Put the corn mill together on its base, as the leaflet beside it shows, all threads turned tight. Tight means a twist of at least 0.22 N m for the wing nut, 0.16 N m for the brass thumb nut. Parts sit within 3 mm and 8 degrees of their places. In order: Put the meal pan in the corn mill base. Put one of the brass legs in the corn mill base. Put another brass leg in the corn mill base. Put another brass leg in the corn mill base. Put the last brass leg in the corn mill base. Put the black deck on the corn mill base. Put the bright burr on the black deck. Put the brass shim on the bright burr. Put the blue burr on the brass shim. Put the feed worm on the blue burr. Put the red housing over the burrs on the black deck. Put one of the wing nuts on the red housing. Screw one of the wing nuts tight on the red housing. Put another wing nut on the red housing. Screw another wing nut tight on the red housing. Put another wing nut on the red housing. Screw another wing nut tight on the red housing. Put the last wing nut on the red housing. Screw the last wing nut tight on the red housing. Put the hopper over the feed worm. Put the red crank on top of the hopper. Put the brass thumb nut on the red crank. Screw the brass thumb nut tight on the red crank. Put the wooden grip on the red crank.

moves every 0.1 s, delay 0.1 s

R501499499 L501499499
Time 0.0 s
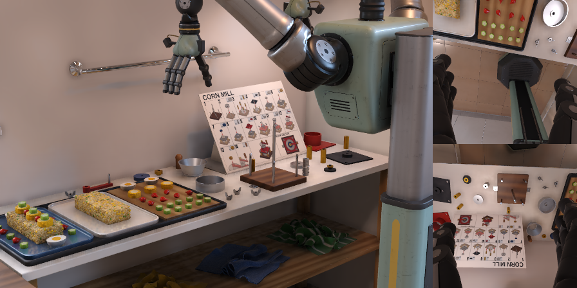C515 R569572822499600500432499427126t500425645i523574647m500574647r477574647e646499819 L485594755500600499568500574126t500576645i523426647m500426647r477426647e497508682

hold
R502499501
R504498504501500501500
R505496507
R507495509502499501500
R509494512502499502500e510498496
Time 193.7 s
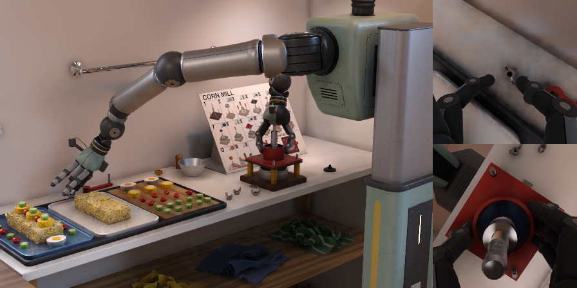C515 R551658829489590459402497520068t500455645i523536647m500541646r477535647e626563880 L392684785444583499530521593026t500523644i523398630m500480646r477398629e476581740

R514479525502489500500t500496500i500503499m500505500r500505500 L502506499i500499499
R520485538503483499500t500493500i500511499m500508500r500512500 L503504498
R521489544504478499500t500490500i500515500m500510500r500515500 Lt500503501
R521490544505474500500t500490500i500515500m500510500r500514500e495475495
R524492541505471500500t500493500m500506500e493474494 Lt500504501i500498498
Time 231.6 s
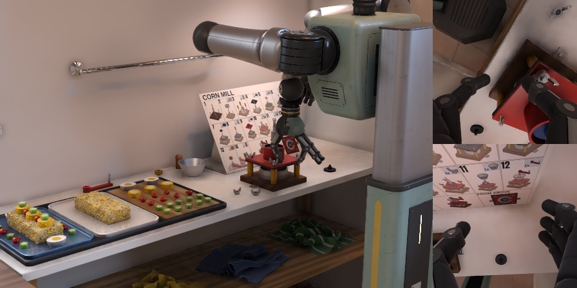C515 R577635902483597519576500565091t500445645i523554647m500554647r477554647e660545879 L562664802500600501407500538040t500530646i523397629m500473647r477399631e499563782

L479500491t500498499e484495483
L478500503
L482499514
L492499521
L503499523t500503501
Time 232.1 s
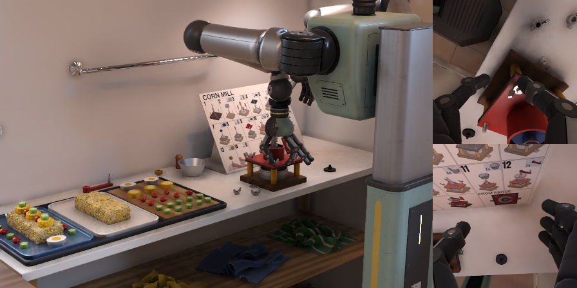C515 R577634902483597519576500565091t500445645i523554647m500554647r477554647e659545879 L553664802500600500407500538034t500525644i523397629m500473647r477399631e493561775

L515499518t500504501
L523499510t500502501
L523499497
L520499486t500498500
L509499479t500496499
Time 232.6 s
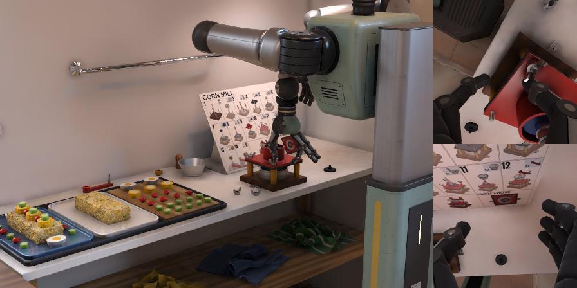C515 R577635902483597519576500565091t500445645i523554647m500554647r477554647e659545879 L561664807500600500407500537041t500532646i523397629m500473647r477399631e499562781

L498500477
L487500482t500496499
L480500490
L478500501502500500500t500499500e485496483
L482500512504498500500e490496488
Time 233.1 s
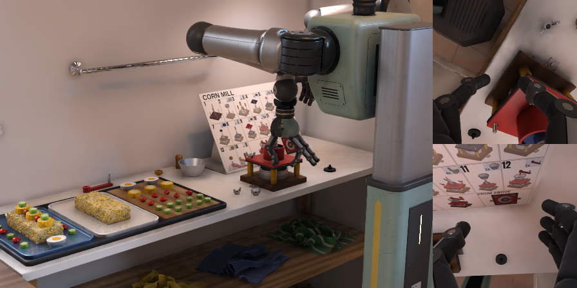C515 R577634902483597519576500565091t500445645i523554647m500554647r477554647e659545879 L557664799500600501407500538035t500526644i523397629m500473647r477399631e495562777

L493500520506489499500t500502501e497500496
L503499523507482498500t500504501e502505502
L504500513508487499500t500504501e499506499
L500501501509495499500t500503501e493505492
L499499497
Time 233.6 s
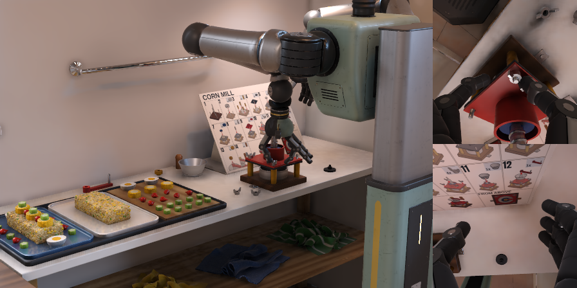C515 R577635902483597519576500565091t500445645i523554647m500554647r477554647e659546879 L554664806500599512402498519039t500529645i523397629m500473647r477399631e492563774

L500499497
Lt500499500
hold
Lt500497499m500502500r500498498
L499499499t500499499m500505500
L498499499m500508500
L498499499m500510500
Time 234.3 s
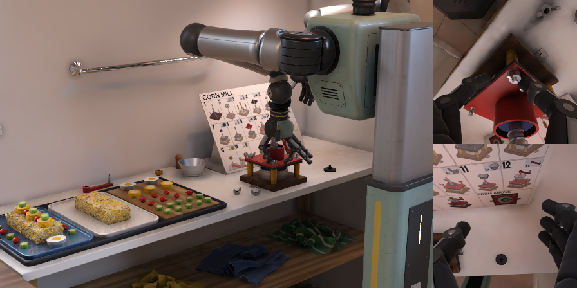C515 R577635902483597519576500565091t500445645i523554647m500554647r477554647e660545879 L554664806501599516402498519036t500529645i523397629m500475647r477400631e490563772

L497500499501501500500t500497500m500502499r500498498
L497500499501502500500t500491499i500503502m500507497r500500499
L497499499500502501500t500498500i500501500m500502500r500497498
L497499500500502501500t500497500i500499499m500502501
L498499500500504501500t500496501m500501502
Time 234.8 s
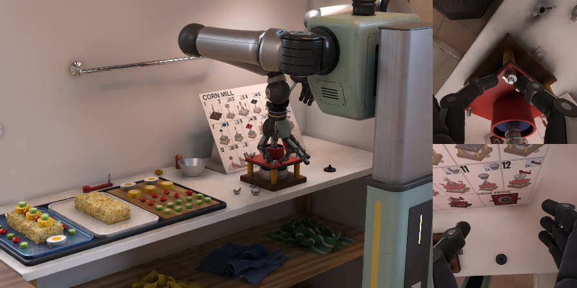C515 R577635902483597519576500565091t500445645i523554647m500554647r477554647e660545879 L552664806500599516402497521022t500524644i523400631m500485645r477402633e489563771

L497500499500505501500m500502501
L497500499500506501500t500496500
L499499499500511501500t500495500
L500499498500516502500t500498499m500503499
L500499498501518503500t500494498i500503503m500510496r500500499
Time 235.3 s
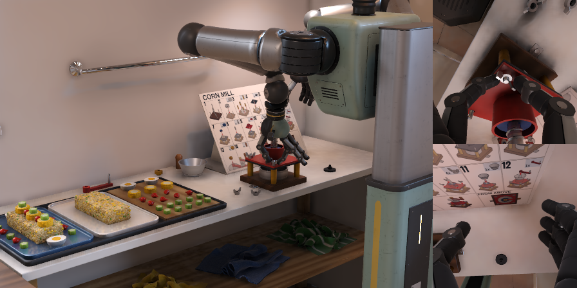C515 R577635902483597519576500565091t500445645i523554647m500554647r477554647e659545879 L551664806501599516406495533017t500520645i523397629m500486647r477399631e489562770

L501499499501518503500t500491497i500506505m500514494r500504503
L501499499500518503500t500494498i500506505m500508497r500507505
L500499499500518503500t500493498i500506505m500509497r500506504
L500499500500518503500t500492497i500506505m500511496r500503502
L501499500501518503500t500491497i500506505m500513495r500501500e502494502
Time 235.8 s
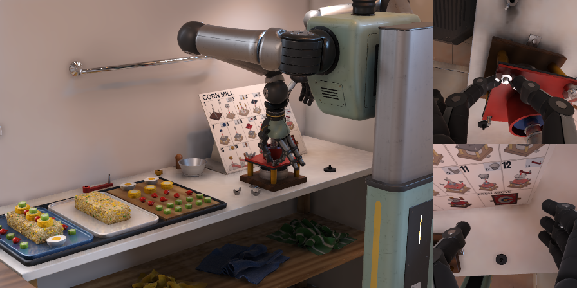C515 R577635902483597519576500565091t500445645i523554647m500554647r477554647e659545879 L551664806501599516423491563014t500519645i523403634m500488646r477409639e489561770

L501499499501518503500t500490496i500507505m500514494r500499499
L501499499501519503500t500489496m500516493r500498499
L501499500500519504500
L501499500500517503500i500502501
L501499500501513502500i500502501
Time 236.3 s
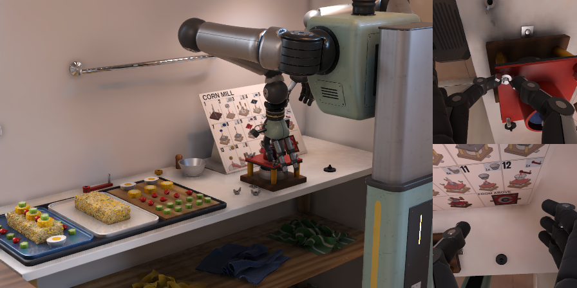C515 R577635902483597519576500565091t500445645i523554647m500554647r477554647e659545879 L551664806501599516449487585013t500519645i523411640m500488646r477413641e490559771

L501499500501509502500i500503501
L501499500501507501500i500503502
L501499500501507501500i500504502m500516493
L501499500500507501500
L500499499500499500500
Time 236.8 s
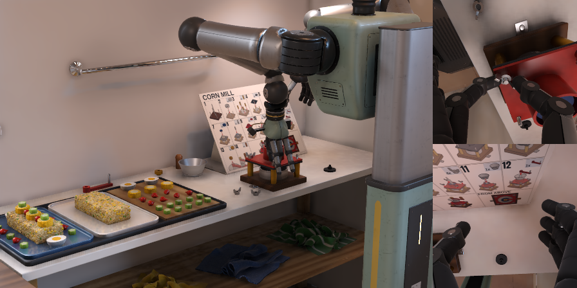C515 R577635902483597519576500565091t500445645i523554647m500554647r477554647e659545879 L550665806501599516465485593014t500519645i523415642m500488646r477411640e490558771

Li500503501
hold
Li500503501
hold
L500499499501498500500t500492497m500512495
L500498499501488498500t500498499i500499500m500504499
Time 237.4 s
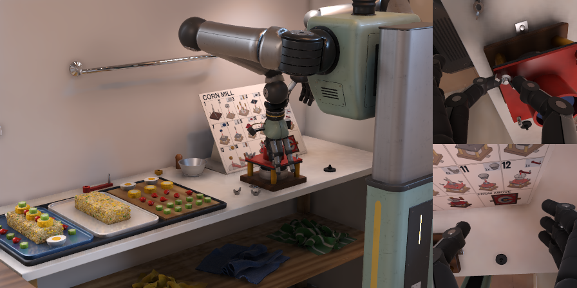C515 R577635902483597519576500565091t500445645i523554647m500554647r477554647e660545879 L550664806501599516464486592013t500519645i523421645m500488646r477411640e490559771

L500495499501481497500t500501500m500499500
L500485499501487498500
L496478497t500502501m500499500
L482484490498500500500t500503500i500499499m500498500r500499499
L467496485495501501500t500504500i500488493m500494500r500493495
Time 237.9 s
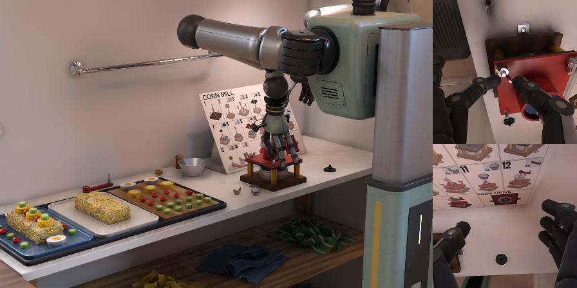C515 R577635902483597519576500565091t500445645i523554647m500554647r477554647e659545880 L549658805500599517447486583015t500519645i523420644m500487646r477411640e487555765

L461509483493503501500t500503500i500484490m500494500r500494496e483500471
L462517484492503500500t500501500r500489491e487505476
L465519487493503500500i500488491e489509479
L472517489494503500500m500498500r500493494e493508486
L480512490496502501500i500494495r500495496
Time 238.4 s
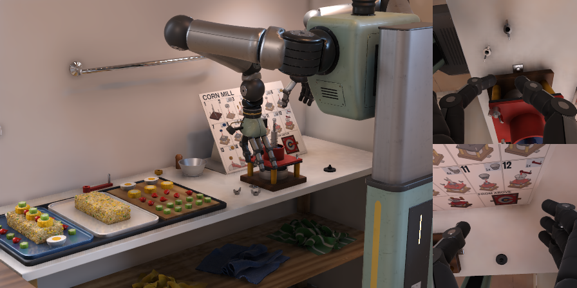C515 R577635902483597519576500565091t500445645i523554647m500554647r477554647e659545879 L530664798500600505450496587023t500522645i523404634m500481646r477403634e480556754

L486508492498501501500
L493504496499500500500
L497501498i500499499
L499500499
hold
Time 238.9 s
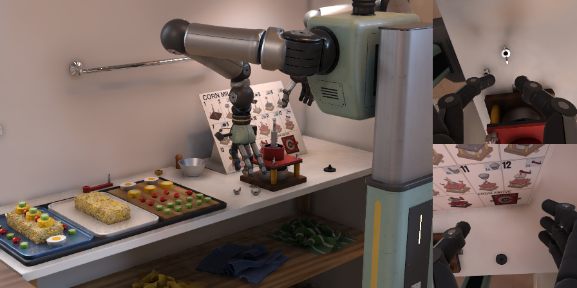C515 R577635902483597519576500565091t500445645i523554647m500554647r477554647e660545879 L524668795500600500452500588025t500522645i523398629m500480646r477398629e478558750

hold
L500501499
L500512499500502500500t500499500
L500524499500503500500t500496499i500502502m500506499r500501501
L500529499500503500500t500499500i500499500m500500501r500500499
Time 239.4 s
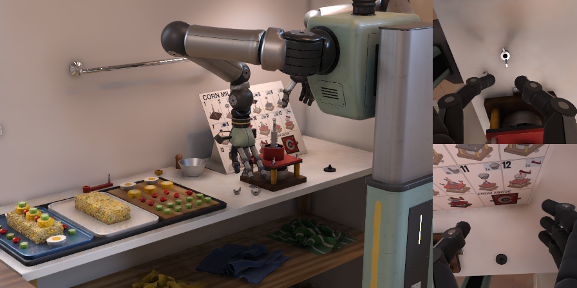C515 R577634902483597519576500565091t500445645i523554647m500554647r477554647e660545879 L523672795500600500454500589024t500522645i523398629m500480646r477398630e478560750

L500527499501503500500t500497499i500500501m500503499
L500521499t500500501i500500499m500499501
L500514499
L501508499i500499499r500498498
L501503499
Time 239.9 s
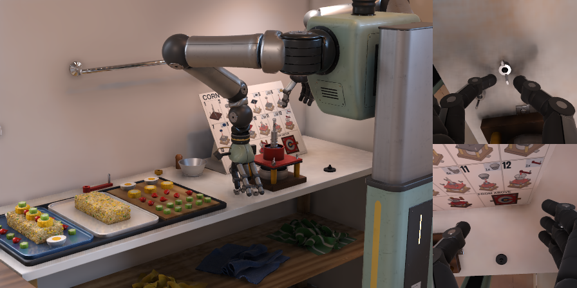C515 R577635902483597519576500565091t500445645i523554647m500554647r477554647e660545879 L523684795500600500456500590021t500520645i523398629m500481647r477402633e479569752

Lr500498498
hold
Lr500498498
hold
Lt500497500m500503500r500494494
L501500499500498500500t500494500m500506500
L501500499500497500500t500494500
L500500499500498500500t500494500m500506500
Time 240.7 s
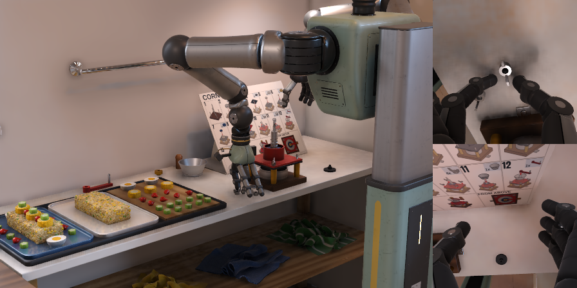C515 R577635902483597519576500565091t500445645i523554647m500554647r477554647e660545879 L523685794500600500455500589015t500517645i523397629m500485647r477403634e479570753

Lt500494500m500506500
Lt500494500m500506500
L501499499t500494499m500506499
Lt500498499m500502499
Lt500494497i500502502m500509496r500496497
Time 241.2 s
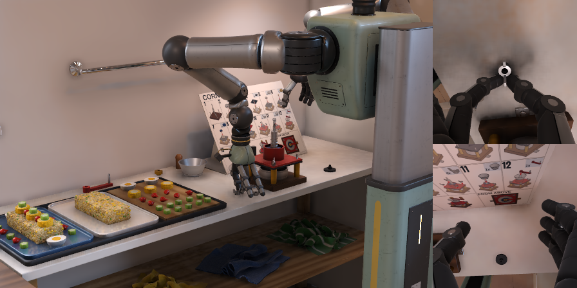C515 R577635902483597519576500565091t500445645i523554647m500554647r477554647e660545879 L523685794500600500454500589001t500510646i523397629m500491647r477402633e479570753

Lt500490495i500506505m500516492r500499499
Lt500487494i500506505m500520490r500503503
L500497499i500506505r500507505
L500485499i500506505m500518491r500506505e499487500
L502471499i500507505r500507505
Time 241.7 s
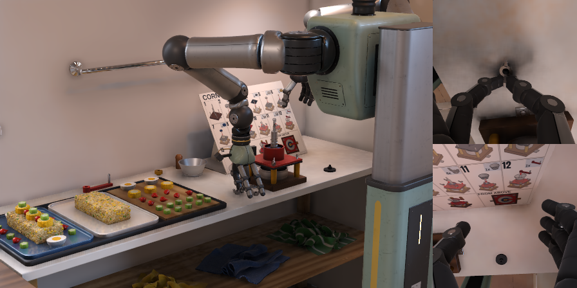C515 R577635902483597519576500565091t500445645i523554647m500554647r477554647e660545879 L523684794500600500454500589000t500509644i523403634m500493646r477404635e479570753

L508460500t500489495i500507505r500507504
L516456500500501500500i500507504r500505503
L527460502499504501500i500507504r500505503
L537469503499505501500i500506503r500506503
L544475506500506500500i500506503e521484534
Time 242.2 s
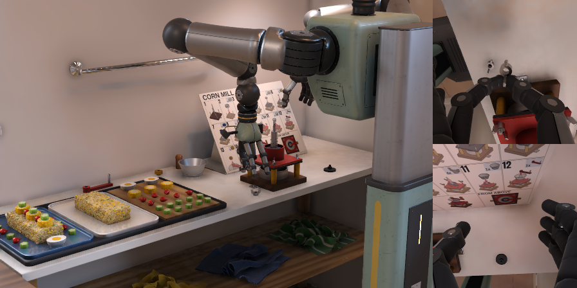C515 R577634902483597519576500565091t500445645i523554647m500554647r477554647e660545879 L530665795500600501456500590000t500509644i523413641m500493646r477413641e481557755

L547480507500507500500i500506503r500504502
L546483511499507500500i500505502r500504502
L545485516500508500500
L542487524500508500500
L537490530500507499500
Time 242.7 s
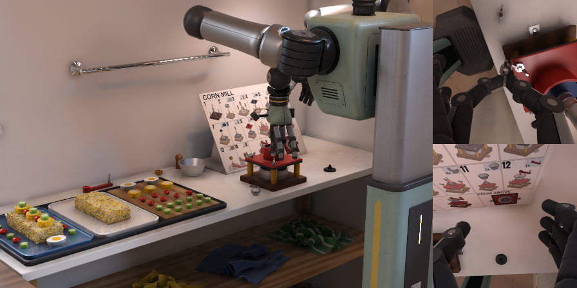C515 R577635902483597519576500565091t500445645i523554647m500554647r477554647e659545879 L555654802499600500468499595000t500509644i523422645m500493646r477420645e495550775

L532493536500507499500e532496527
L528496539500506499500e533497525
L523501536501505500500
L518506530501503500500
L511509518
